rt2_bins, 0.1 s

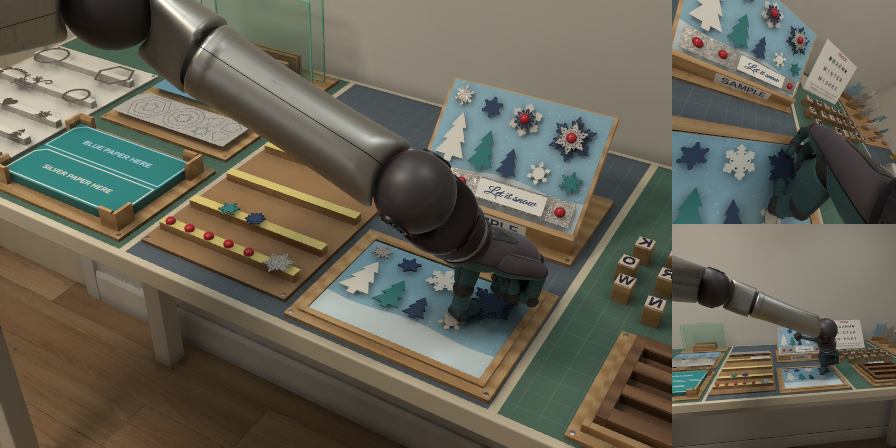R 333 -619 0, 2 -3 -100, 64 -77 3, 22, tips 17 21 107, 17 72 108, 6 45 66, -10 42 59, -22 41 54. Base. Camera -425 -612 644, 80 18 -58, 21 -98 -2

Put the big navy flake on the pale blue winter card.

0 128 128 128 128 128 128 236 128 127 128 127 129 128 128 127 129 128 128 129 128 128 129 128 128 128
